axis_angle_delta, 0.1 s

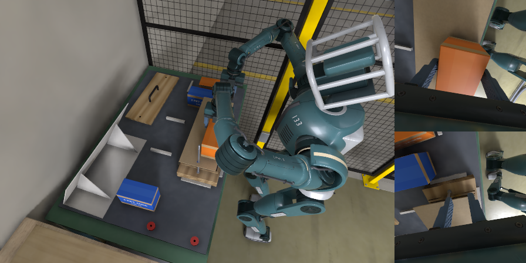R 391 -223 191, 1 8 -100, -100 1 -1, 30. L 399 44 231, 1 0 -100, -100 1 -1, 82. Base. Camera 323 648 985, 16 -59 -79, -96 -28 1

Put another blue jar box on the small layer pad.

right position: 0.0 0.0 0.0
left position: 0.0 0.0 0.3; rotation: 0.91 0.22 0.34 0.1; gripper: 8.9
base: 0.0 0.0 0.0
